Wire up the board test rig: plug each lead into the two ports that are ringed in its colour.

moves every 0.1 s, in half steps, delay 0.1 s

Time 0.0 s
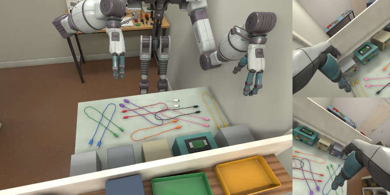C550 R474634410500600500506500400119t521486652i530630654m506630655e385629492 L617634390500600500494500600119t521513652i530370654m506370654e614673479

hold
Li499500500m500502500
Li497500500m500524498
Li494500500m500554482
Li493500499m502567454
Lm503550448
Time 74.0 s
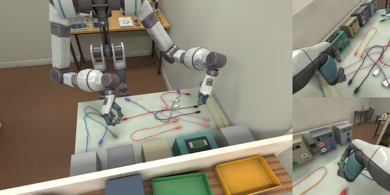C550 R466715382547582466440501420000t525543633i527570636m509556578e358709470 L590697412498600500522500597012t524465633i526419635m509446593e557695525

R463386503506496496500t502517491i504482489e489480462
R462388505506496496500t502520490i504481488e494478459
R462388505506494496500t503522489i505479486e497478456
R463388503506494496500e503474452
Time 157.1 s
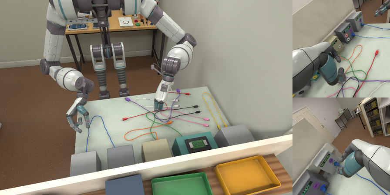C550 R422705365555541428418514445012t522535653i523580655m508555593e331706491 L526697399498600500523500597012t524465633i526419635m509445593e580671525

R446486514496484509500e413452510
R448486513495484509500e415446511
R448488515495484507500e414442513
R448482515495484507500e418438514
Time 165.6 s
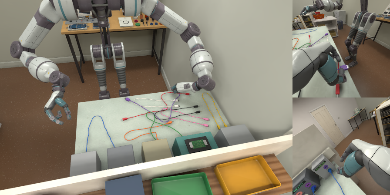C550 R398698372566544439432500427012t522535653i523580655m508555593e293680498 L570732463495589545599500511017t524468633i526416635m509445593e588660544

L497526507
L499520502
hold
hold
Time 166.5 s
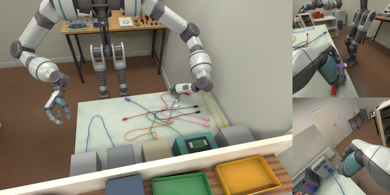C550 R398698372566544439432500427012t522535653i523580655m508555593e293680498 L569737465495589545599500512012t524465633i526419635m509445593e587661545

Li501505500
Lt500499500i501505500
Lt500498500i500502500
Lt500500499i500502499m500500499
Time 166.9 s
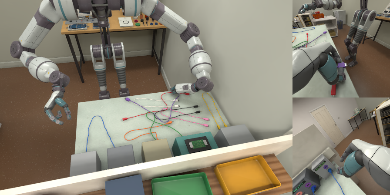C550 R398698372566544439432500427012t522535653i523580655m508555593e293680498 L569737465495589545599500512008t524463634i527424636m509445593e587661545

Lt500497498i500504498m500501496
Lt500495497i501506497
Lm500500496
Lt501493498i501507498m500500496
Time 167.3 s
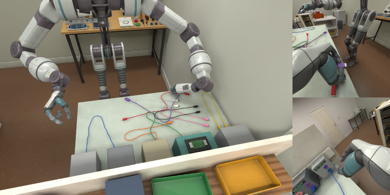C550 R398698372566544439432500427012t522535653i523580655m508555593e293680498 L569737465495589545599500512006t524462633i527425635m509446590e587661545

Lm500500496
Li501507497m500500496
Lt501493498m500500496
L500498500t501491497i502509496m500500496
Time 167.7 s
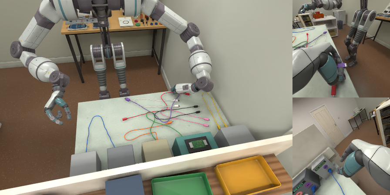C550 R398698372566544439432500427012t522535653i523580655m508555593e293680498 L569737465495589545599500512005t524462633i527426636m509446585e587661545

L500482500t502484493i503515492
L499464497t502479490i504520488m500499497
L488450487498496499500t503479490
L475450476496490500500t503478489i504521487m500499498
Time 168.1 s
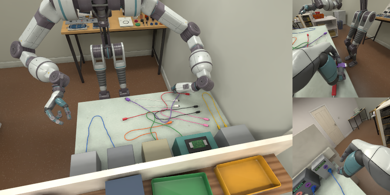C550 R398698372566544439432500427012t522535653i523580655m508555593e293680498 L569733465495589545599500512005t524461633i527426636m509446581e588659546

L464458465492478499500
L462472460490468498500
L460482459488464498500
L460488459486462497500
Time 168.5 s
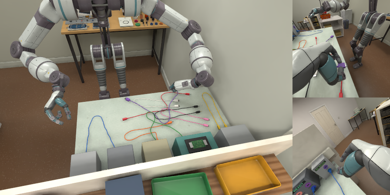C550 R398698372566544439432500427012t522535653i523580655m508555593e293680498 L563725458491591540597499525005t524461633i527426636m509445579e589657548

L460490457485460494500
L460494459485460494500
L458494459486462493500
L456496458488462493500
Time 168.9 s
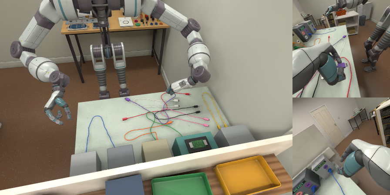C550 R398698372566544439432500427012t522535653i523580655m508555593e293680498 L555723450485595528587499549005t524461633i527426636m509445579e588657554

L457494456488460491500
L456496458488460491500
L456494458488460491500
L456494458490460492500
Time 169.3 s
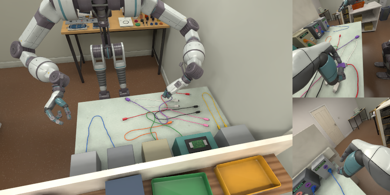C550 R398698372566544439432500427012t522535653i523580655m508555593e293680498 L546722441484597517571499570005t524461633i527426636m509445579e587658558

L455496455493460491500
L455496455493460491500
L454494453493460491500
L453494455495460492500
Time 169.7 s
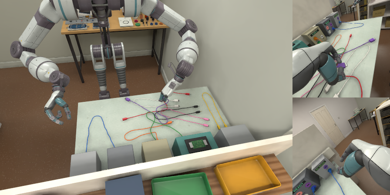C550 R398698372566544439432500427012t522535653i523580655m508555593e293680498 L538721432487599509549499587005t524461633i527426636m509445579e585662558

L453496455496458492500e455572479
L454494453496458492500e444580473
L454496453496458492500e437584464
L454492451496460492500e434580454
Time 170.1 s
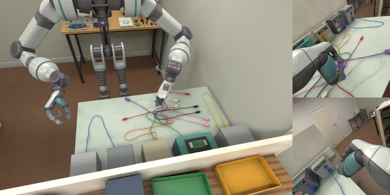C550 R398698372566544439432500427012t522535653i523580655m508555593e293681498 L529720423490599504523499597005t524461633i527426636m509445579e577675554

L454496453500460496500
L454492451500458496500
L454494451500458496500
L455496453499462497500
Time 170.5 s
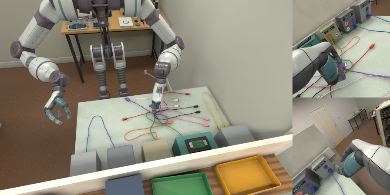C550 R398698372566544439432500427012t522535653i523580655m508555593e293680498 L520718413492600500495499600005t524461633i527426636m509445579e563690544

L471496470499476497500
hold
L498500499501498498500
hold
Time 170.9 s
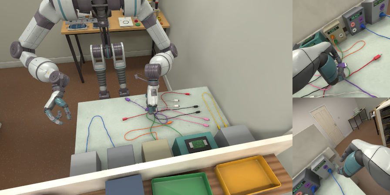C550 R398698372566544439432500427012t522535653i523580655m508555593e293680498 L514717406493600498477500597005t524461633i527426636m509445579e553698536

hold
L484498481500484500500
L466496464499468502500
L452494450497460501500
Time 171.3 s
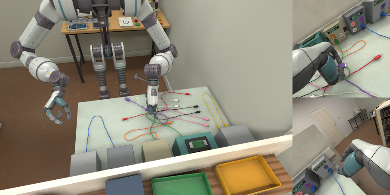C550 R398698372566544439432500427012t522535653i523580655m508555593e293680498 L513717406493600499473500596005t524461633i527426636m509445579e551699534

L452496450497460501500
L454494453497458503500
L455494453497458503500
L457494454496460505500
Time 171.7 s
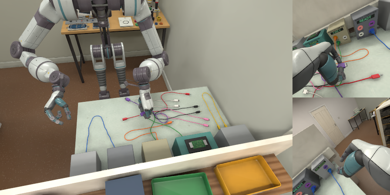C550 R398698372566544439432500427012t522535653i523580655m508555593e293681498 L504716396491599495448500585005t524461633i527426636m509445579e534708521

L455494453496460505500
L455496455494460504500
L455494455492460504500e441500440
L455494455492460505500e463492439
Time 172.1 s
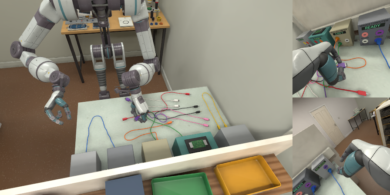C550 R398698372566544439432500427012t522535653i523580655m508555593e293681498 L495715387489599489426499567005t524461633i527426636m509445579e517712509

L457494454490460505500e456492441
L457496456490460505500e433498449
L456496458490462505500
L454492457488462504500t503478490i505522486
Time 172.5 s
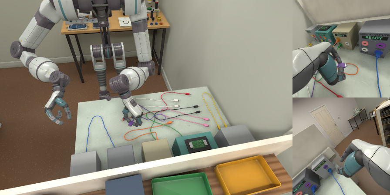C550 R398698372566544439432500427012t522535653i523580655m508555593e293681498 L487714377490597480410500544005t524461633i527426636m509445579e507711498

L456496458489462502500
L456496458487462501500
L458496459487460501500e448480451
L456498458487462501500e477472440
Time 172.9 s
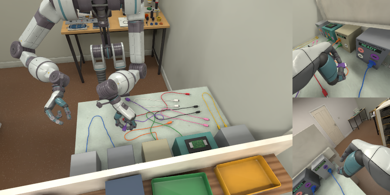C550 R398698372566544439432500427012t522535653i523580655m508555593e293680498 L478712368494595470402500519005t524461633i527426636m509445579e490710490

L459498455485462499500e494464431
L461502451485462499500e493460427
L465504446485464499500e492454424
L471510440492474499500e500450425
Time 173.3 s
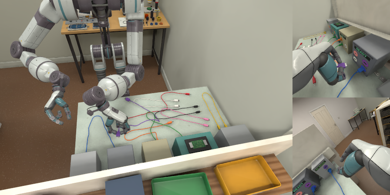C550 R398698372566544439432500427012t522535653i523580655m508555593e293681498 L470712359503591459400500492005t524461633i527426636m509445579e487703477

L481516437496486500500e510448429
L494518447497494501500e519454443
L504518461e524466460
L506510479e524478477
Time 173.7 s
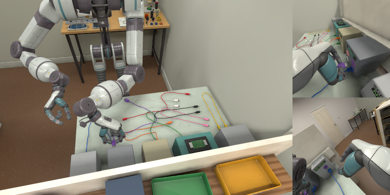C550 R398698372566544439432500427012t522535653i523580655m508555593e293680498 L466715347510589456402501479005t524461633i527426636m509445579e488693463

L504506491e518488485
Le511494493
hold
hold
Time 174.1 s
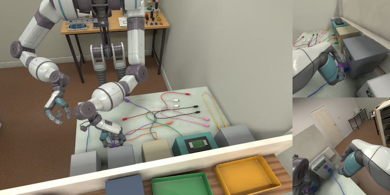C550 R398698372566544439432500427012t522535653i523580655m508555593e293680498 L466716344509589456402500479005t524461633i527426636m509445579e491690459

hold
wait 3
L500498494499492497500e498486482
L499496487496484494500e497472469
L500494483e501470468
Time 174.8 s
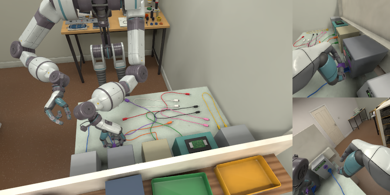C550 R398698372566544439432500427012t522535653i523580655m508555593e293680498 L466716344510589455403500478005t524461633i527426636m509445579e491689458

L500498487e506480479
L503500493e507488488
L502500494
L502500494
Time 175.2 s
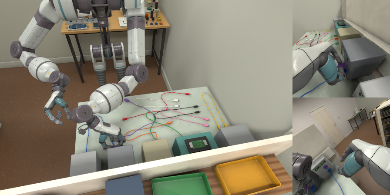C550 R398698372566544439432500427012t522535653i523580655m508555593e293680498 L467716341515588455404502472005t524461633i527426636m509445579e492685454

L500502494e505490491
Le506490489
hold
hold
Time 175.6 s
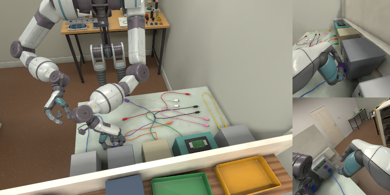C550 R398698372566544439432500427012t522535653i523580655m508555593e293680498 L467715341515588454404502472005t524461633i527426636m509445579e493683453

hold
hold
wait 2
L501502492i505524485
L502502488t504477489
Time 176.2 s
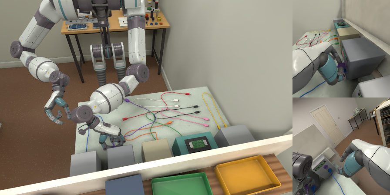C550 R398698372566544439432500427012t522535653i523580655m508555593e293680498 L467715341514588455404502472005t524461633i527426636m509445579e493683452

L501502485i505524484
L501502485
L500504483e499488487
L502504484e504484484
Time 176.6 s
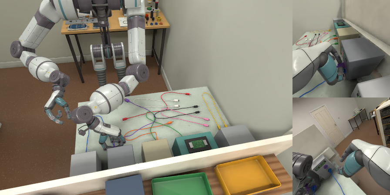C550 R398697373566544439432500427012t522535653i523580655m508555593e293680498 L467715340514588454404502472005t523461633i527425636m509445579e493683452

L501504485t504477488i504524486e502486488
L502504484e497490490
hold
L502506484
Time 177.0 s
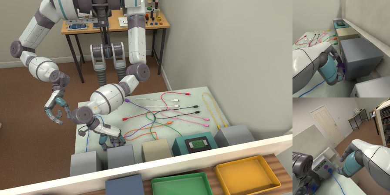C550 R398697373566544439432500427012t522535653i523580655m508555593e293680498 L467715339515588454404502472005t522460633i527425636m509445579e494681450

hold
hold
hold
L502504490
L500502494
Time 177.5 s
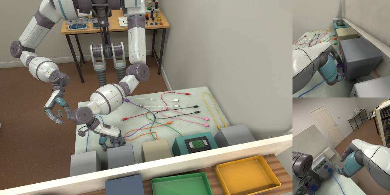C550 R398697373566544439432500427012t522535653i523580655m508555593e293680498 L467715338515588454404502472005t521460633i526425636m509445579e494681450

L501502496
L500502500
L500500500
Lt504482492i503519490
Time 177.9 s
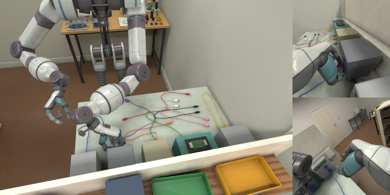C550 R398698372566544439432500427012t522535653i523580655m508555593e293680498 L467715339514588454404501473005t521460633i527425636m509445579e494681451

Lt501494498i501507497
Lt499500500i501500500
Lt500501500i500499500
Lt500501500i500499500
